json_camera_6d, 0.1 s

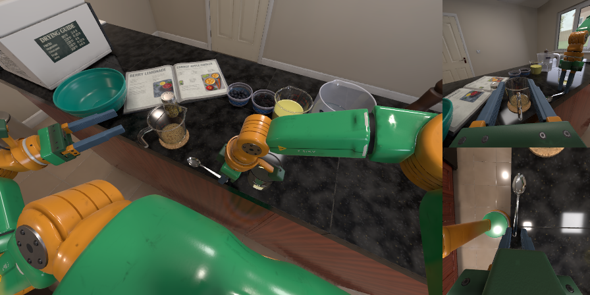R 9 80 467, -20 43 88, 50 -73 47, 20. L -255 -61 396, 82 -46 34, 57 70 -44, 50. Camera 459, 0 -53 -85
{"right": {"position": [0.009, 0.080, 0.467], "rotation": [-0.843, -0.533, 0.067, 0.498, -0.728, 0.472], "gripper": 0.020}, "left": {"position": [-0.255, -0.061, 0.396], "rotation": [0.033, -0.556, -0.831, 0.566, 0.695, -0.443], "gripper": 0.050}}

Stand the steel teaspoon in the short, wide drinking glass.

{"right": {"position": [0.010, 0.082, 0.471], "rotation": [-0.843, -0.533, 0.067, 0.498, -0.728, 0.472], "gripper": 0.020}, "left": {"position": [-0.255, -0.061, 0.396], "rotation": [0.033, -0.556, -0.830, 0.566, 0.695, -0.443], "gripper": 0.050}}
